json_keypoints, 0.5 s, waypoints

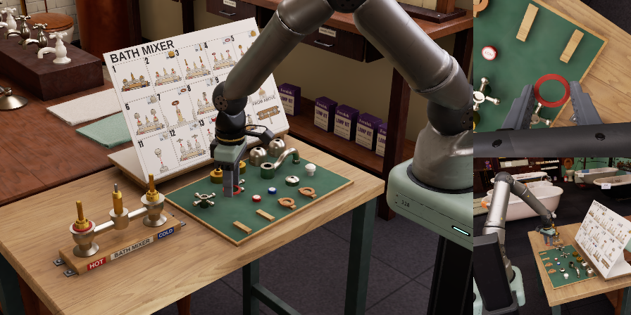R 377 -339 921, 0 0 -100, 82 57 0, 41. Base. Camera 1186 677 1680, -56 -69 -47, -77 64 -1
{"arm": {"points": [377.4, -338.8, 1041.4, 352.5, -356.2, 921.4, 402.4, -321.3, 921.4]}, "base": [0.0, 0.0, 0.000]}

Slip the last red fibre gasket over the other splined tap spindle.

{"arm": {"points": [512.6, -426.3, 1116.8, 492.0, -441.1, 996.8, 533.8, -411.8, 996.9]}, "base": [-0.2, 0.0, 0.000]}
